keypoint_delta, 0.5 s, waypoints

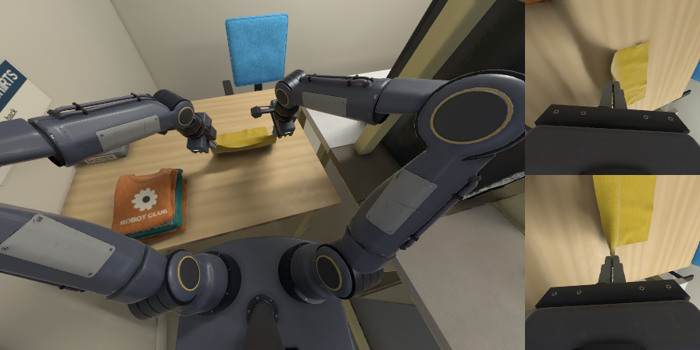R 49 465 471, -11 95 30, -28 -32 91, 2. L -174 465 413, 12 93 35, 4 -36 93, 2. Base. Head -5 58. Camera 585, 0 85 53, 100 0 0

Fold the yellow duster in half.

R507549463514505463515514457 L526546467482520448478510455 B500500500
